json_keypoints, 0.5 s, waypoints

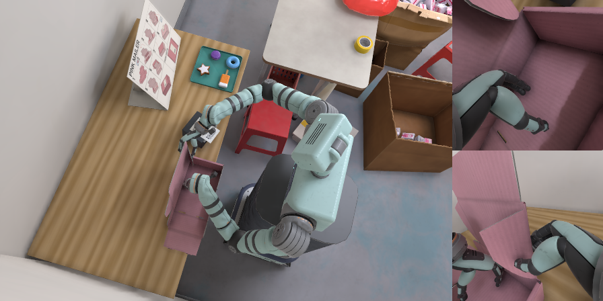R 506 11 939, -26 77 -59, 95 32 0, 14, tips 12 23 104, 18 52 106, 4 49 105. L 430 110 829, -36 8 -93, -90 23 37, 61, tips 13 -3 105, 18 -76 106, 3 -77 106. Base. Camera 303 481 2380, 4 -36 -93, -94 -32 8
{"right": {"points": [537.7, -80.8, 1009.0, 490.0, 5.7, 938.6, 522.5, 16.8, 938.6], "thumb": [11.9, 23.4, 104.2], "index": [17.5, 51.5, 105.9], "middle": [3.6, 49.3, 104.6]}, "left": {"points": [473.5, 100.3, 940.1, 393.8, 119.6, 843.6, 466.9, 100.8, 813.6], "thumb": [12.6, -2.6, 104.7], "index": [17.6, -76.0, 106.1], "middle": [3.2, -77.0, 105.6]}, "base": [0.0, 0.0, 0.000]}

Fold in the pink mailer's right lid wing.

{"right": {"points": [503.0, -117.9, 1012.5, 442.9, -57.4, 921.5, 505.3, -31.0, 923.1], "thumb": [12.4, 9.0, 104.1], "index": [17.6, 71.4, 104.6], "middle": [3.7, 67.7, 104.5]}, "left": {"points": [476.8, 102.0, 943.8, 389.3, 124.3, 852.5, 470.1, 104.1, 815.6], "thumb": [13.3, -3.2, 104.7], "index": [18.0, -87.8, 103.4], "middle": [3.1, -84.7, 106.4]}, "base": [0.1, -0.2, -0.001]}
